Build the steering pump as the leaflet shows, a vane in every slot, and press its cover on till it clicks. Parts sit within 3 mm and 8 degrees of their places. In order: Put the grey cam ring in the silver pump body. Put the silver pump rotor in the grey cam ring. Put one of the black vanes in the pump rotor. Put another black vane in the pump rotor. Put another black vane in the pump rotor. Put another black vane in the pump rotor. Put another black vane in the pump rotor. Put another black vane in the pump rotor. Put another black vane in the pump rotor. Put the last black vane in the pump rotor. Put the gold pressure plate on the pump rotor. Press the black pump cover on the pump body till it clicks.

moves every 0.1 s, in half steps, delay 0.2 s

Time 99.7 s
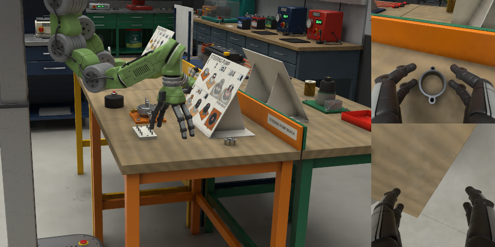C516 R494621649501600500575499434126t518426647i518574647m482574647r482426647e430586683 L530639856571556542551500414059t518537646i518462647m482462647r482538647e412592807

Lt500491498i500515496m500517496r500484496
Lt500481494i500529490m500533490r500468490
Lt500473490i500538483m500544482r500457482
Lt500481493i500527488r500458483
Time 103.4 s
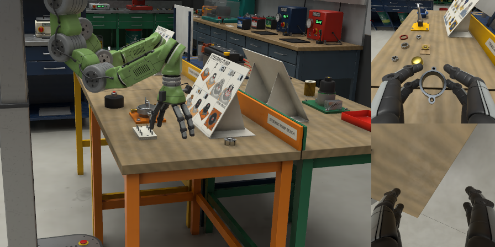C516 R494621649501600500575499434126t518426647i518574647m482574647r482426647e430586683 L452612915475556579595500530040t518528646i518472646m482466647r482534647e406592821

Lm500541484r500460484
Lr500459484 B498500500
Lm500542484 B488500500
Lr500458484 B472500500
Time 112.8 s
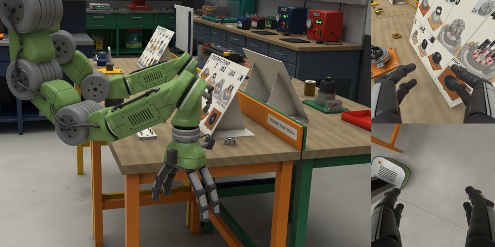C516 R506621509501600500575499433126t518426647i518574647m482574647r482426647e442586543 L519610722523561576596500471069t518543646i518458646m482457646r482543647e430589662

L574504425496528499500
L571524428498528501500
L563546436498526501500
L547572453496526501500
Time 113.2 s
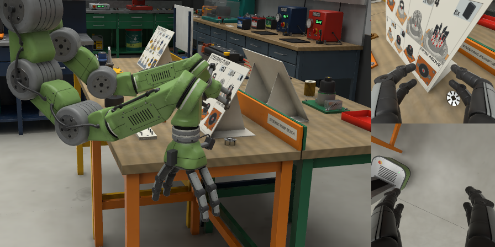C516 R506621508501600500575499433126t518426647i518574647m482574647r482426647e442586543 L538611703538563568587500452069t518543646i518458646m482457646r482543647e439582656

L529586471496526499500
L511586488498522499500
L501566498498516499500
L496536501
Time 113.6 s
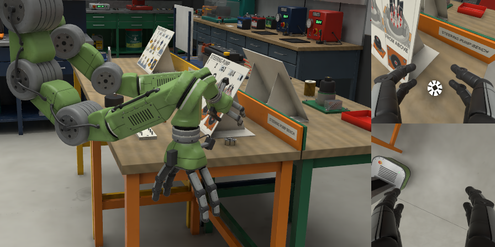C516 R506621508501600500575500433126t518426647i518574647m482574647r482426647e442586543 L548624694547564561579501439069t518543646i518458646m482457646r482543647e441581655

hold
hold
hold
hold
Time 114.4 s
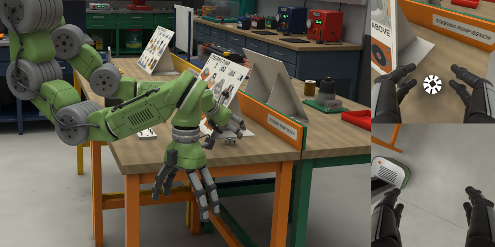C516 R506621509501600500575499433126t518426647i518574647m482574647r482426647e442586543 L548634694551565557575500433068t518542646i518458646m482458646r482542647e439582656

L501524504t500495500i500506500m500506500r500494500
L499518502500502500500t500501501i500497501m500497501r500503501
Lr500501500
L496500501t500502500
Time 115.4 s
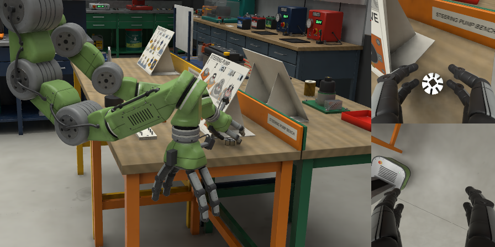C516 R506621509501600500575499433126t518426647i518574647m482574647r482426647e442586543 L549639694551565556574500433054t518535647i518465647m482465647r482535647e441580656

Lt500495498i500509497m500511497r500490497
Lt500487495i500521492m500525491r500476491
Lt500479490i500532484m500539482r500462482
Lt500479490i500530484m500542480r500459480
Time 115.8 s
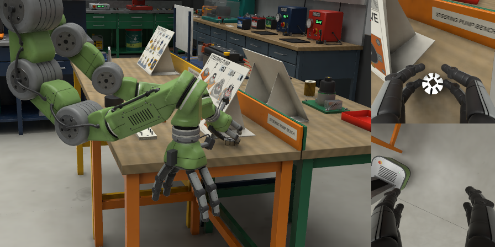C516 R506621509501600500575499433126t518426647i518574647m482574647r482426647e442586543 L549639694551565556574500433027t518522646i518479645m482471647r482528647e441580656

Lt500489494i500516491m500540480
Lt500496499i500505499m500535485r500465485
Lt500499500i500501501m500531488r500469488
Lt500501500i500499501m500529489r500471489
Lt500502500i500497501m500526491r500474491
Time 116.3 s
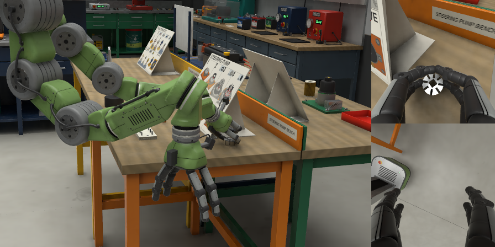C516 R506621509501600500575499433126t518426647i518574647m482574647r482426647e442586543 L549639694551565556574500433000t518511641i518497639m482472646r482528646e441580656

Lt500503501i500495502m500523492r500477492
hold
L497484503500498500500t500500501i500499500m500525491r500475491
L497460503t500498499i500503498m500527490r500473490
L493432506500496500500t500497499i500504498m500528490r500472490
L486412510500492500500
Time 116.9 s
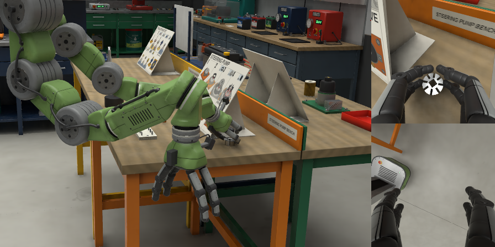C516 R506621509501600500575499433126t518426647i518574647m482574647r482426647e442586543 L549637694551565557574500433003t518512642i518493640m482472646r482528646e441581656

L477402521500490500500t500499500i500501500m500527490r500473490
L462402536500490500500t500501500i500499501m500526491r500474491
L443424556500490500500t500502501i500497502m500525492r500476492
L429452572500490500500t500503501i500497502m500523493r500477493
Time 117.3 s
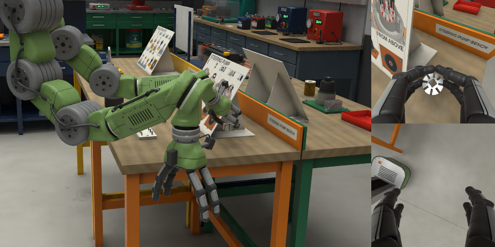C516 R506621508501600500575500433126t518426647i518574647m482574647r482426647e442586543 L547622696549564559577500436000t518511641i518496639m482472646r482528646e438583656

L420480579501490502500m500523492r500477492
L417494582501488502500t500501500i500499500m500524492r500476492
L415498582500488500500t500499500i500501499
L415500582502488499500t500498499i500502499m500526491r500474491
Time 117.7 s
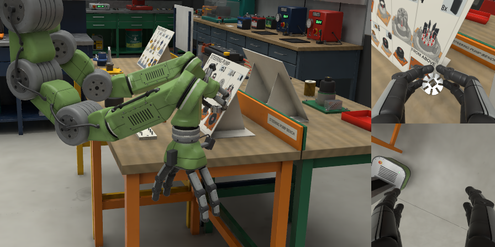C516 R506621509501600500575500433126t518426647i518574647m482574647r482426647e442586543 L532611711545565562581500442004t518513642i518493641m482472646r482528646e428590662

L415500582502490499500t500497499i500503498m500527490r500473490
L415500582500490500500t500498499i500502499
L415498582500490500500t500499500i500501500m500526491r500474491
L417498580501488502500t500501500i500499501m500525491r500475491
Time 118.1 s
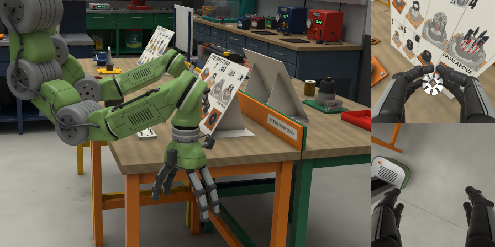C516 R506621509501600500575500433126t518426647i518574647m482574647r482426647e442586543 L517611726541564565585500447001t518512641i518495640m482472646r482528646e420594665

L417498580501488502500i500498501r500476492
Re502498499 L417498580500490500500t500502501i500498501m500524492r500477492e470516519
L415500580500490500500r500476492
L417498580502490499500i500500499m500525492
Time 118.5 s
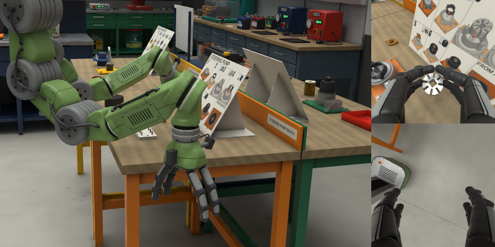C516 R506621509501600500575499433126t518426647i518574647m482574647r482426647e442585543 L498611744535565568589500454001t518512641i518495640m482472646r482528646e410597670

L417498580502490499500t500499499i500501499m500525491
L417500580500490500500t500499499
L420502577500490500500t500499499m500526491r500474491
L426510571501490502500t500499500i500501500
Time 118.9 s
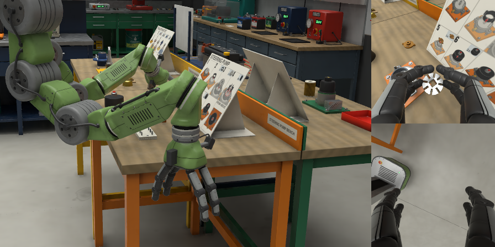C516 R506621509501600500575500433126t518426647i518574647m482574647r482426647e442585543 L481612761531564570592499460002t518512642i518494639m482472646r482528646e404599674

L439520557501492502500
L458528537500494500500
L478526517502496499500
Lt500501500i500499500m500525491r500475491
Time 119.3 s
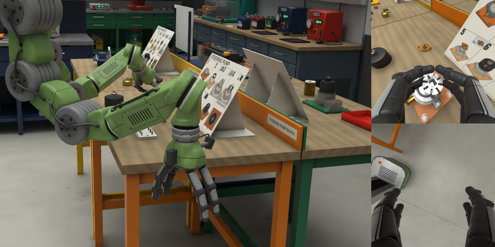C516 R506621509501600500575499433126t518426647i518574647m482574647r482426647e442585543 L469614774527565571594500465000t518511641i518495639m482472646r482528646e402599676

L498500499t500502501i500498501m500524492r500476492
Lm500523492r500477492
Lt500501500m500524492r500476492
L497500497t500499499i500501499m500525491r500475491
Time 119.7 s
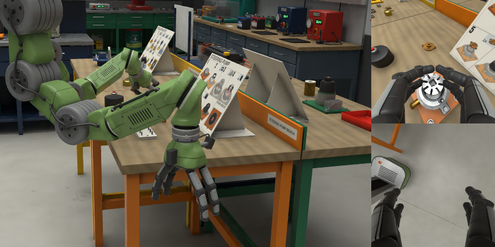C516 R506621509501600500575499433126t518426647i518574647m482574647r482426647e442585543 L466617776526564572594500466002t518512642i518494640m482472646r482528646e401600676

L496500493498500499500i500501499
L497504490m500526491r500474491
L498510492t500499499i500502499m500527490r500473490
L497516497t500498500i500503499m500528490r500472490
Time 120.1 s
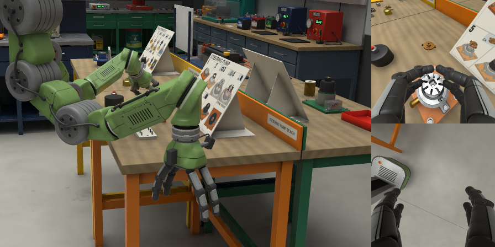C516 R506621509501600500575499433126t518426647i518574647m482574647r482426647e442585543 L466618775526565572594499466001t518512641i518494639m482472646r482528646e400600675

L498518499
L498516501t500499500
Li500500501m500527490r500473490
Lt500502500i500498501m500525491r500475491
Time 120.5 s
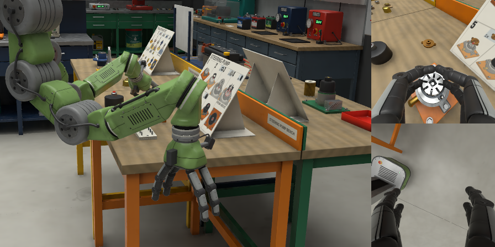C516 R506621509501600500575499433126t518426647i518574647m482574647r482426647e442585543 L466622775526565572594499466000t518510641i518496639m482472646r482528646e399601674

Lt500503501i500497501m500523492r500477492
Li500497501m500523493r500477493
Lt500504502i500495502m500520494r500480494
L498500499t500511503i500486504m500509497r500491497
Lt500519504i500476506m500497500r500503500
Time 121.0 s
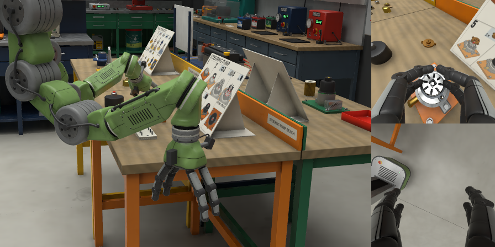C516 R506621509501600500575499433126t518426647i518574647m482574647r482426647e442585543 L466622775526564572594500466005t518514642i518493640m482472646r482528646e399600674

L498498499t500519503i500475505m500492500r500508500
Lm500492501r500508501
L498496499m500492501
L501488496498498501500m500497500r500502500
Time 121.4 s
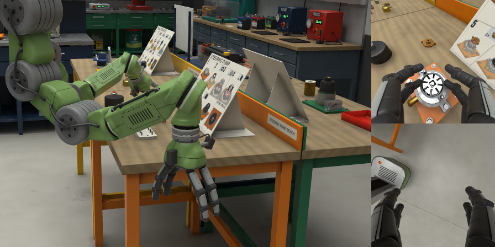C516 R506621509501600500575499433126t518426647i518574647m482574647r482426647e442585543 L466622775526565572594499466051t518534646i518468647m482466646r482534646e399601674

L504476484496496501500m500500499
L510468462492494502500m500501500
L516472433487490504500
L522478410483488507500
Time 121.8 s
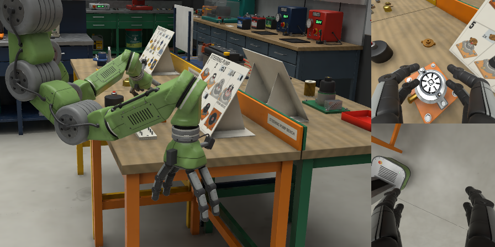C516 R506621509501600500575499433126t518426647i518574647m482574647r482426647e442585543 L467618771524567570595499469055t518536646i518465647m482464646r482536647e401600674

L525484397483486507500
L522486394483486505500
L519488391480486504500
L515488392480488504500
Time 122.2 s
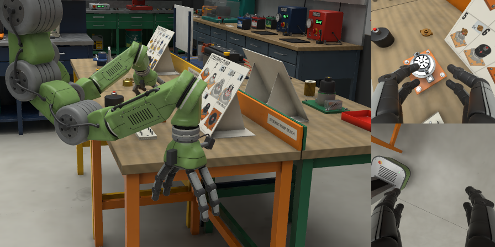C516 R506621509501600500575499433126t518426647i518574647m482574647r482426647e442585543 L472615751515575564597500477055t518536646i518465647m482464647r482536647e404599670

L511488391480488504500
L504488391480486504500
L501490392482486503500
L499490392482488503500
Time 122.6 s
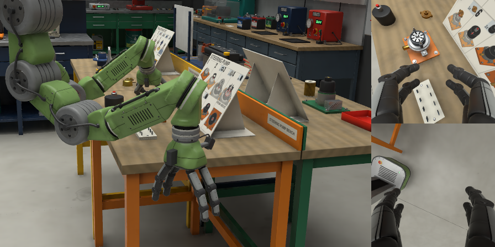C516 R506621509501600500575499433126t518426647i518574647m482574647r482426647e442585543 L474612728508583555599499486055t518536646i518465647m482464647r482536647e407598666

L495490393480488504500
L493490402482488503500
L491492417486490502500
L492496444488494501500
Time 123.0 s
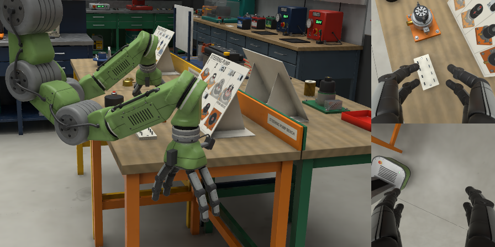C516 R506621509501600500575499433126t518426647i518574647m482574647r482426647e442585543 L473610707503589546600499495055t518536646i518465647m482464647r482536647e407595661

L495498474
hold
hold
hold
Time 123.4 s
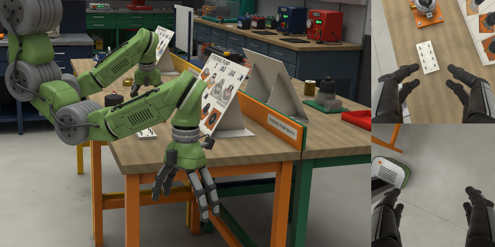C516 R506621508501600500575499433126t518426647i518574647m482574647r482426647e442585543 L472610699502591542600500497055t518536646i518465647m482464647r482536647e406592659

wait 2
L496500501
hold
L496500501
hold
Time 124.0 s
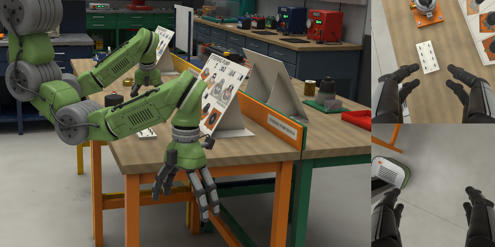C516 R506621509501600500575499433126t518426647i518574647m482574647r482426647e442585543 L472610699501591541600500497055t518536646i518465647m482464647r482536647e406592659

hold
B500501500
B501506500
B502515500
B503527500
B505538500
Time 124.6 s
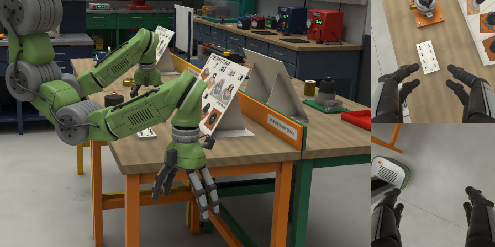C516 R506621509501600501575500433126t518426647i518574647m482574647r482426647e442585545 L472610700501591542600500497055t518536646i518465647m482464647r482536647e406592662

B506548500
B507556500
B508562500
B509565500
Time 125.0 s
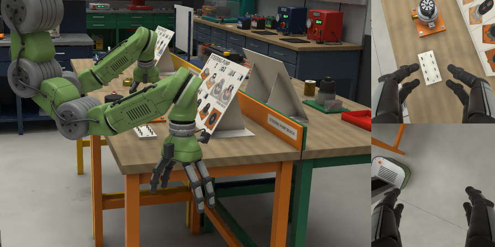C516 R503621526501600500575499433126t518426647i518574647m482574647r482426647e438585564 L469610717501591541600500497055t518536646i518465647m482464647r482536647e402592681

B508566500
B508566500
B508563500
B508559500
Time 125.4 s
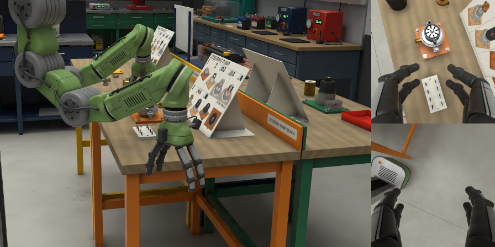C516 R499621550501600500575500433126t518426647i518574647m482574647r482426647e435585584 L465610740501591541600500497055t518536646i518465647m482464647r482536647e399592700

B506552500
B505544500
B504534500
B503522500
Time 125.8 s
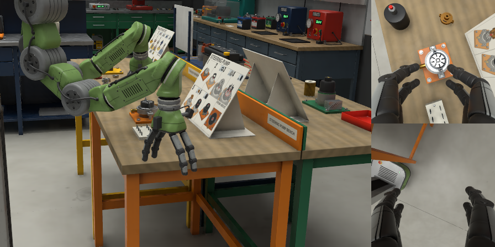C516 R494621577501600500575499433126t518426647i518574647m482574647r482426647e430585612 L460610767501591541600500497055t518536646i518465647m482464647r482536647e394592729

B502510500
hold
hold
hold
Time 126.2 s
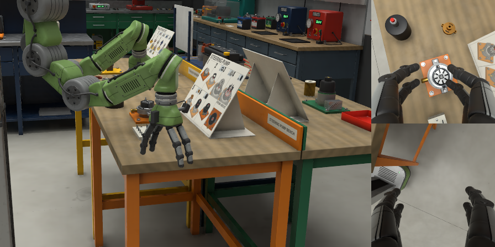C516 R493620585501600500575499433126t518426647i518574647m482574647r482426647e429585618 L459610775501591541600500497055t518536646i518465647m482464647r482536647e393592735

hold
hold
L498506484496498499500t500499500i500502500m500502500r500498500
L502512456492494500500t500493500i500507500m500507500r500493500
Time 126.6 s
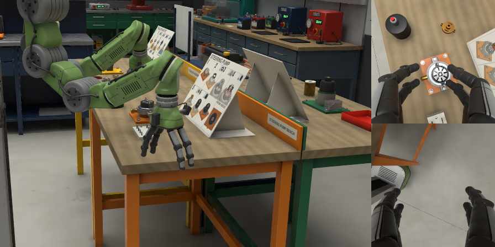C516 R493621583501600500575500433126t518426647i518574647m482574647r482426647e429585618 L459610774501591542600500497055t518536646i518465647m482464647r482536647e393592735

L505518428487492499500t500488500i500512500m500512500r500488500
L506522411485490500500t500488500i500512500m500512500r500488500
L507528400483488499500t500488500i500512500m500512500r500488500
L506530396481486499500t500488500i500512500m500512500r500488500
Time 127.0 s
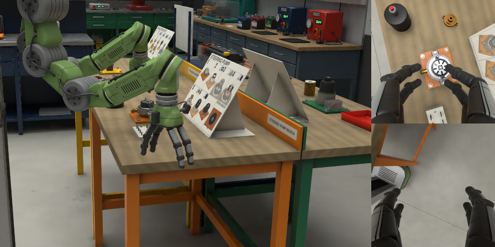C516 R493621584501600500575499433126t518426647i518574647m482574647r482426647e429585618 L460613764500593536600500501039t518527646i518472647m482472647r482528647e391588732

L507530398481486499500t500498500i500504499m500505499r500496499
L507528398481488497500t500488495i500518493m500519493r500482493
L508528398481488497500t500497500i500504500m500504500r500496500
L508528396481488497500m500502501e508504483
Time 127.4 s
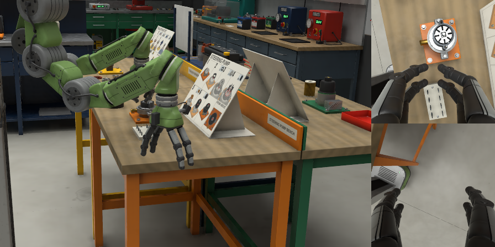C516 R493621584501600500575499433126t518426647i518574647m482574647r482426647e429585618 L462619742497597525599500511017t518517646i518484646m482483646r482517646e391585728

L508528396480486495500t500500501i500501500m500502500r500499500e506502484
L506530396480486495500t500486494i500520490m500521490r500480491e504506484
L505530401480488495500t500497499i500505499m500504499r500496499e506508484
L505530409482488495500t500493497i500510496m500510496r500490496
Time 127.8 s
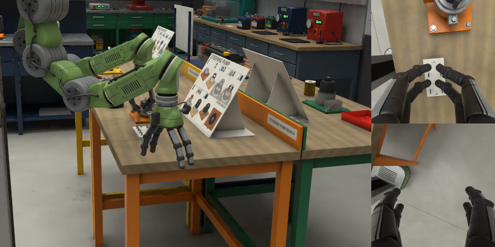C516 R493621584501600500575499433126t518426647i518574647m482574647r482426647e429585618 L463625720497599512598500520005t518511646i518490645m482491645r482510645e392586725

L505532428484490494500t500505502i500492504m500493503r500506503
L505530451488494495500
L502518477t500504502
hold
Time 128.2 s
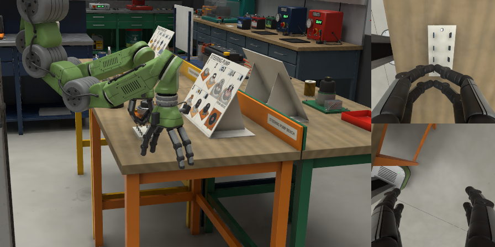C516 R493621584501600500575499433126t518426647i518574647m482574647r482426647e429586618 L465632702499600501596500527000t518510645i518493645m482493645r482508645e393590722

L498498501498498499500
hold
hold
hold
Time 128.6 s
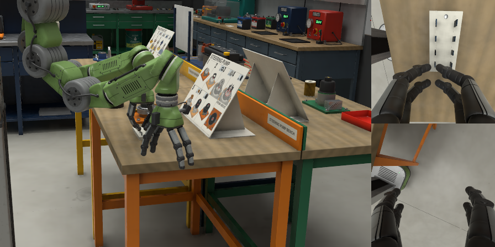C516 R493621584501600500575499433126t518426647i518574647m482574647r482426647e429586618 L465634700500600499596500529009t518512647i518488647m482488646r482512647e393590722

hold
hold
L498500501
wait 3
L504508499
L508520498502500499500
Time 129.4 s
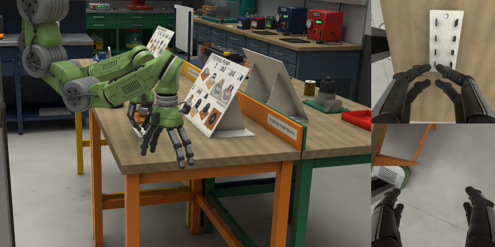C516 R493621584501600500575499433126t518426647i518574647m482574647r482426647e429586618 L465634700500600499596500529009t518512647i518488647m482488646r482512647e393591722

L506528498
L502530499
L499518502
hold
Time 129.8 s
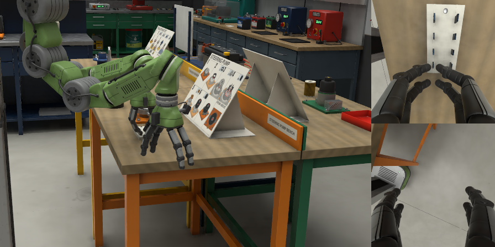C516 R493621584501600500575499433126t518426647i518574647m482574647r482426647e429586618 L467639700500600500596500529009t518512647i518488647m482488646r482512647e394592722

L496498501
hold
L498500501t500497500i500503500m500502500r500497500
Lt500495500i500505500m500504500r500495500
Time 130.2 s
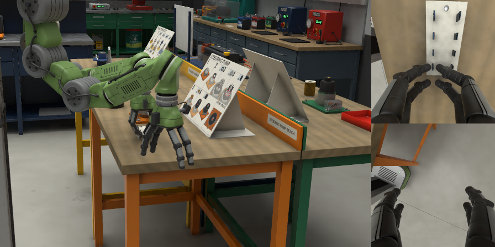C516 R493621584501600500575499433126t518426647i518574647m482574647r482426647e429586618 L467640700500600500596500529009t518512647i518488647m482488646r482512647e394593722

Lt500495500i500505500m500505500r500495500
Lt500495500i500506500m500505500r500495500
L497494503t500499500i500501500m500505500r500495500
L497474503500504500500t500497498i500505497m500503498r500496498
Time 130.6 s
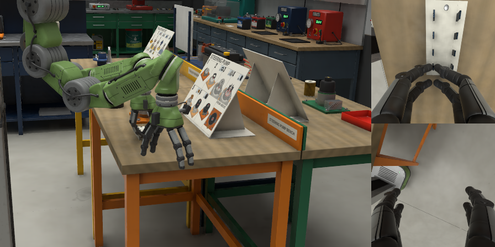C516 R493621584501600500575500433126t518426647i518574647m482574647r482426647e429586618 L467640699500600500596500529000t518508647i518492647m482492647r482508647e394593722

L497450503500508500500t500494497i500510495m500507496r500492496
L497424511500516500500
L495410526500522500500m500507497
L494412554500528500500
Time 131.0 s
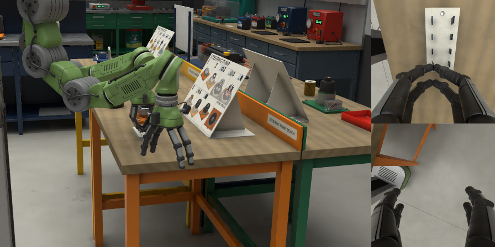C516 R493621584501600500575500433126t518426647i518574647m482574647r482426647e429586618 L467631700500600500597500523000t518507646i518493646m482494646r482506646e395589722

L495428578500530500500
L497456601501530502500
L497480613501530502500
L498496617500530500500
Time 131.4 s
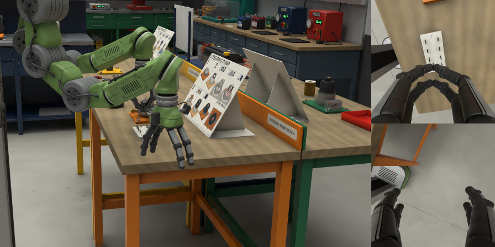C516 R493621584501600500575500433126t518426647i518574647m482574647r482426647e429585618 L466616715501600499600499503000t518507646i518493646m482494646r482506646e394580726

L498500617502530499500
L498500617502530499500
L498500617502530499500
L498500617502530499500
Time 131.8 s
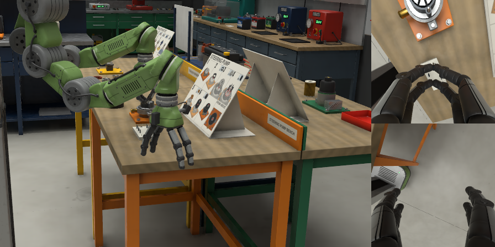C516 R493621584501600500575500433126t518426647i518574647m482574647r482426647e429586618 L466616739501600499598499482000t518507646i518493646m482494646r482506646e393577732

L497502615502530499500
L498508609502528499500
L499516598501526498500
L497526569501520498500
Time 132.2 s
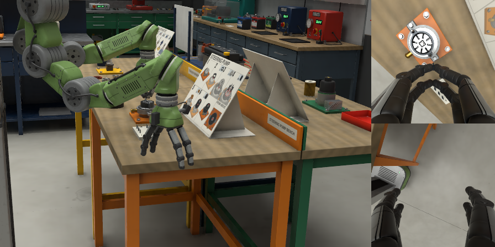C516 R493621584501600500575499433126t518426647i518574647m482574647r482426647e429586618 L466617762500600499592499461000t518507646i518493646m482494646r482506646e395574739

L497530542502514499500
L497522518
hold
hold
